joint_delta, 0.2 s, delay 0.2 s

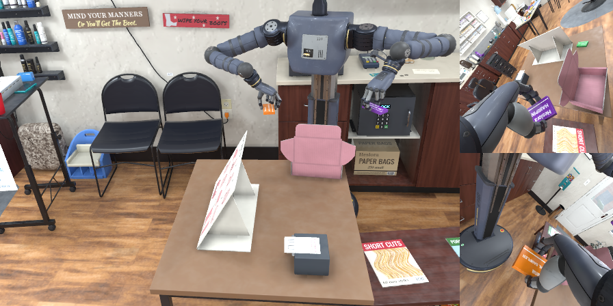R joints 49 63 -64 128 100 -70 -59, 314 -163 1006, 1 0 -100, -41 91 0, 50, tips 15 15 124, 24 80 126, 6 80 125, -10 43 56, -22 41 51. L joints 78 85 -70 117 91 -61 3, 473 341 1145, 0 0 -100, -87 49 0, 40, tips 15 -19 124, 24 -74 125, 6 -74 125, -10 -43 56, -22 -41 51. Torso joints 802. Base. Camera 2062 539 1828, -77 -41 -49, -44 90 -6

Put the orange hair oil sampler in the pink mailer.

R500501500501500501499486t501515498i499493499m501492498r500500500l500500500 L500499500501499499502485t501485497i499508499m500506498r500501500l501501501 B500500591
